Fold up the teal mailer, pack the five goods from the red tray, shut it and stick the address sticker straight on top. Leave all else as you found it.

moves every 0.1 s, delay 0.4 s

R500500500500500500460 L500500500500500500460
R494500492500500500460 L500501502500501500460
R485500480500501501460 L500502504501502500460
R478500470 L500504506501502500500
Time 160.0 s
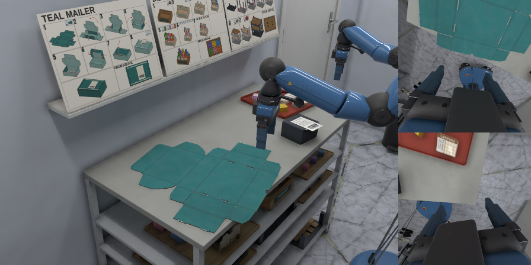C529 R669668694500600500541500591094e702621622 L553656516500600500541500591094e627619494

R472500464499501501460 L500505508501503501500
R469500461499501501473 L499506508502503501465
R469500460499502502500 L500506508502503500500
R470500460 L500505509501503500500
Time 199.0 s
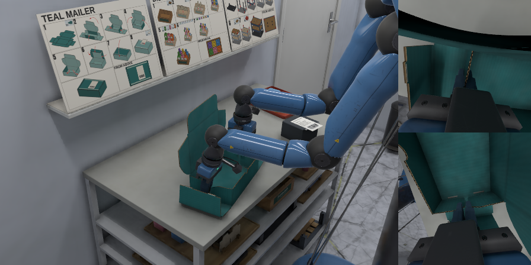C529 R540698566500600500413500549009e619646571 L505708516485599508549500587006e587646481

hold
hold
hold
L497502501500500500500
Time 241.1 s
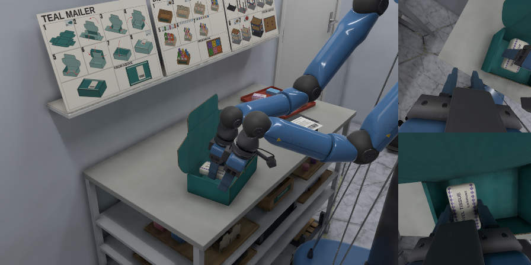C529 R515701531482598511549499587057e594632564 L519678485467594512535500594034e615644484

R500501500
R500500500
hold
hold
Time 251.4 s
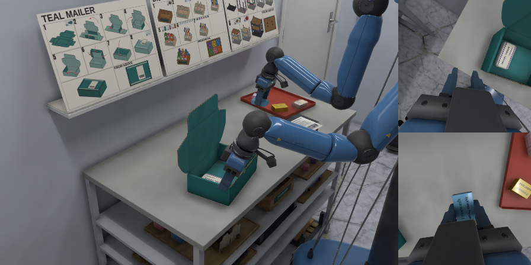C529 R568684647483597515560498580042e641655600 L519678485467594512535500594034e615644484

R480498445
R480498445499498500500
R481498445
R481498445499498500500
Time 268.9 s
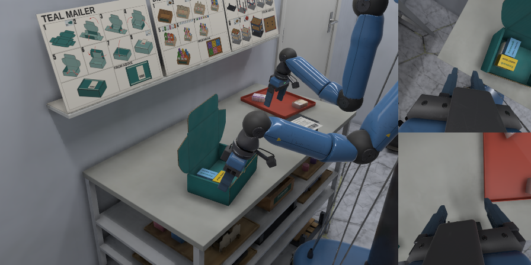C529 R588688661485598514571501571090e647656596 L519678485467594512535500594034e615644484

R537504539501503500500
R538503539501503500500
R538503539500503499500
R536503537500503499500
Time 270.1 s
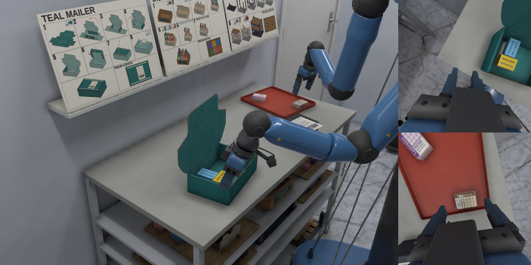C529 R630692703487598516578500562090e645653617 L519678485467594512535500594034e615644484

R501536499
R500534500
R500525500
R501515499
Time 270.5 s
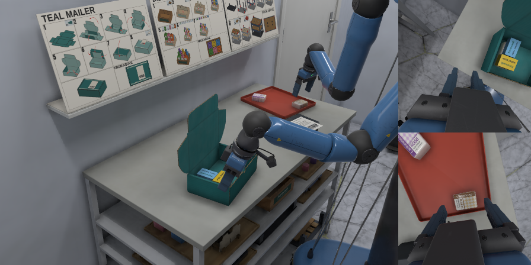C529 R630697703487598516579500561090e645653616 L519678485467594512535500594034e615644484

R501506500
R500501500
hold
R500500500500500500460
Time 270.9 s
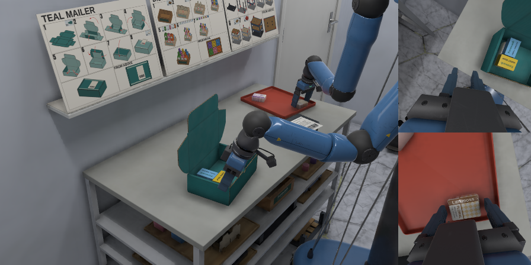C529 R630710703488598517579499561090e646654614 L519678485467594512535500594034e615644484

R500500500500500500460
R500500500500500500460
hold
R500500500500500500460
R500500500500500500460
R500500500500500500490
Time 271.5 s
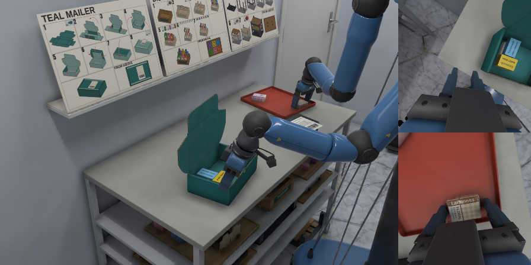C529 R630711703488598517579499561090e646654614 L519678485467594512535500594034e615644484

R500500500500500500490
R500500500500500500490
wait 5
R500486500
R500470500
R499458499
R496453496
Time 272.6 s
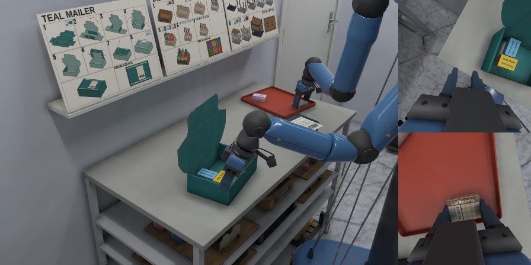C529 R630711703488598517579499561067e646654614 L519678485467594512535500594034e615644484

R486461485499499500500
R474473473499498500500
R466486466500497500500
R462495462500497501500
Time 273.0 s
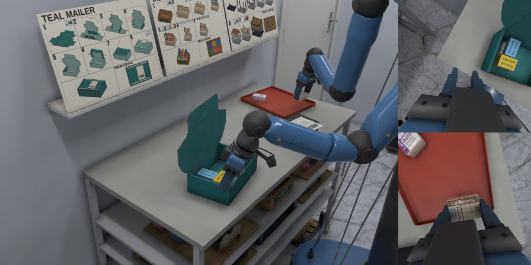C529 R630697703488598517579499561067e646654614 L519678485467594512535500594034e615644484

R462498461499497501500
R463498461499496500500
R463499462500496501500
R462499462500497501500
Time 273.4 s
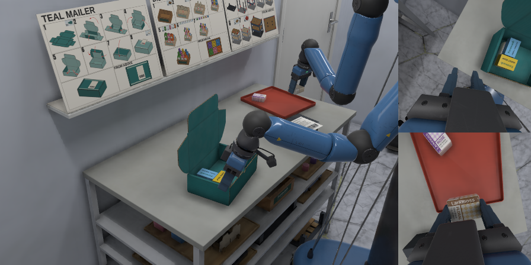C529 R618686691488598517578499563067e644655609 L519678485467594512535500594034e615644484

R462498462499497501500
R462498461499497501500
R462499461499497500500
R463499461499496500500
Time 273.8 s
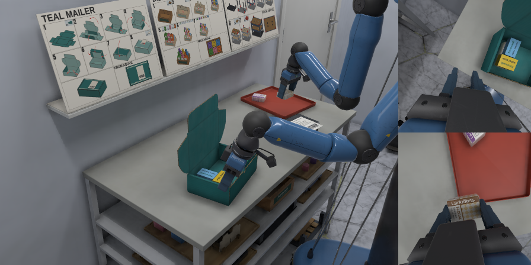C529 R601685673487598516574499567067e645656599 L519678485467594512535500594034e615644484

R465498459499496501500
R469498456500497501500
R473498453500497501500
R476498452499497501500
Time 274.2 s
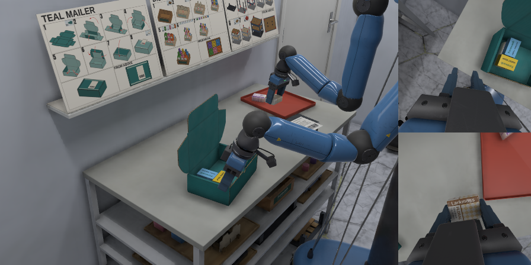C529 R584685656486598515571499570067e647656596 L519678485467594512535500594034e615644484

R477499451499496500500
R478499451499496500500
R478498451499497500500
R477498451499497500500
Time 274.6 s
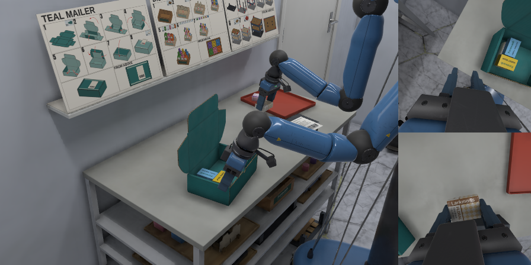C529 R571684636485598515568499573067e647656596 L519678485467594512535500594034e615644484

R477498450499497500500
R478499450499496500500
R478499451499496501500
R477498451499497501500
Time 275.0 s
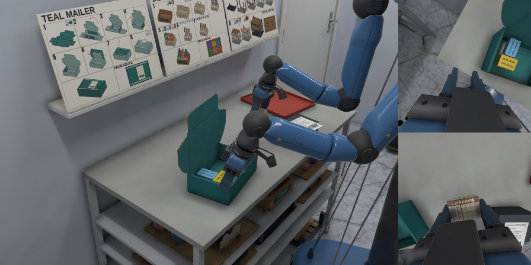C529 R561683615484598514564499577067e644656596 L519678485467594512535500594034e615644484

R477498450499497500500
R476498451499496500500
R473499452499495500500
R471501454499495500500
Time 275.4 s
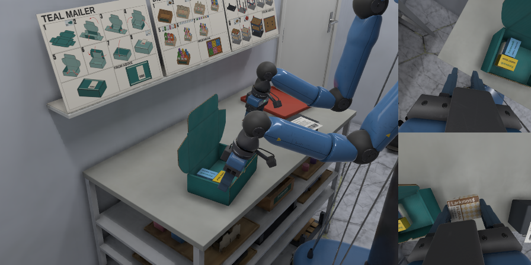C529 R551682593483598513560499580067e636655594 L519678485467594512535500594034e615644484

R470502455500495501500
R471505457500495501500
R475519465499496500500
R481534475499497500500
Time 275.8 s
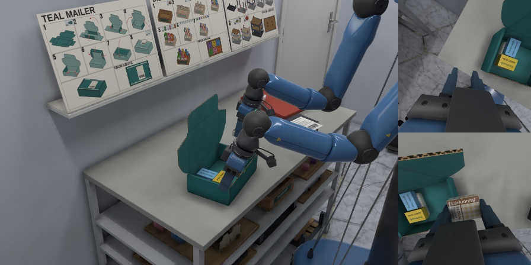C529 R540681572483598512555500583067e623652588 L519678485467594512535500594034e615644484

R489545487499498501500
R495549497
R498542502
R499530502
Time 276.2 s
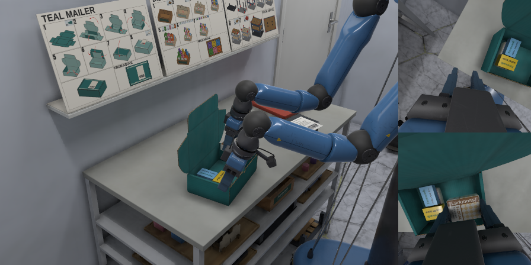C529 R528688555483598511550499587067e611647580 L519678485467594512535500594034e615644484

R499519501
R500511500500500500514
R500505500500500500512
hold
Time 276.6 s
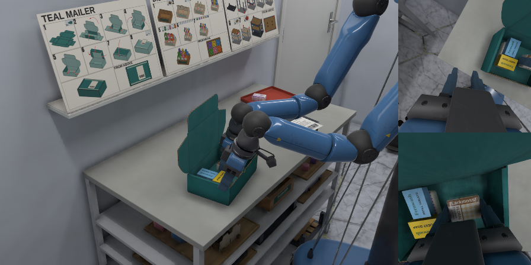C529 R526707553482598510549500587067e610646579 L519678485467594512535500594034e615644484

hold
hold
hold
hold
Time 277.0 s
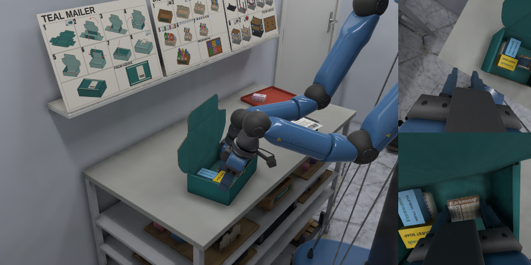C529 R526711553482598510549500587067e610646579 L519678485467594512535500594034e615644484

hold
R501483500
R502466499
R502455499
R503451501
R509453509
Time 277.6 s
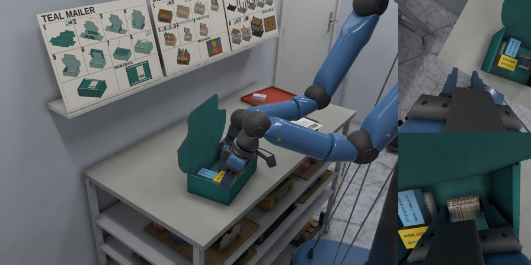C529 R526711553482598510549500587079e610646579 L519678485467594512535500594034e615644484

R517461520501499500500
R524477532501498499500
R529491541500498499500
R529498545
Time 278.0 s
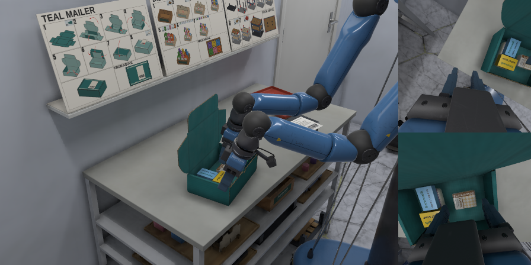C529 R527693553481598510549501587079e610646579 L519678485467594512535500594034e615644484

R527500546501499500500
R523501548
R518502550500499499500
R515503551500499499500
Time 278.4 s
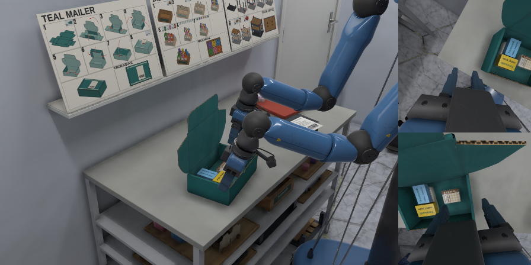C529 R536682566481598509547500588079e619651585 L519678485467594512535500594034e615644484

R514504552501499500495
R513504552501499500500
R513503551
R513503552501499500500
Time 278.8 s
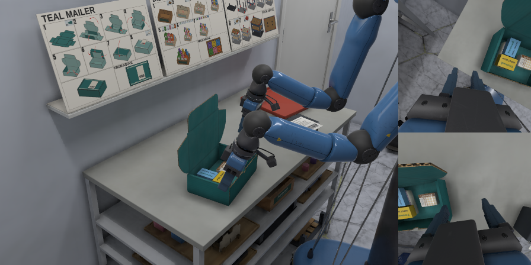C529 R547682588481598509545501589079e631654593 L519678485467594512535500594034e615644484

R512503552
R513503551
R513504552501499500500
R512503552
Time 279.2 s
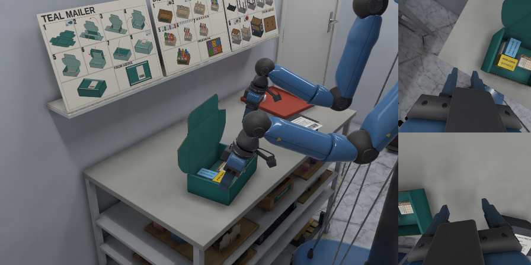C529 R553684610481598509544501590078e637655596 L519678485467594512535500594034e615644484

R513503552
R513503552501499500500
R512503552
R512503552
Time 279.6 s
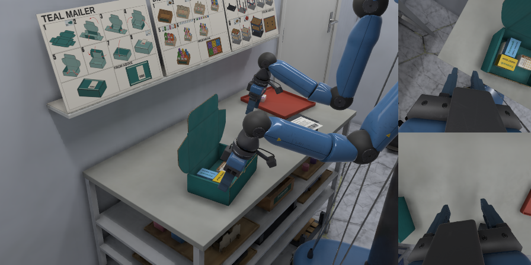C529 R558685633481598509543500591074e639655599 L519678485467594512535500594034e615644484

R513503552500499499500
R512503552
R512503552501499500500
R513503552
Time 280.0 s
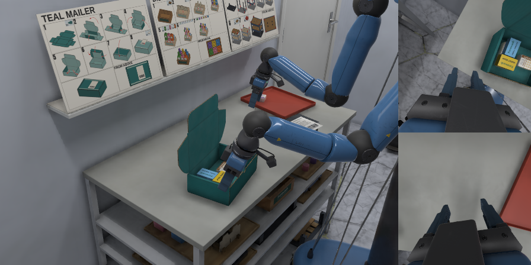C529 R564686656480598508541500591074e635654605 L519678485467594512535500594034e615644484

R513503552
R513502552501499500500
R512502552
R512503551
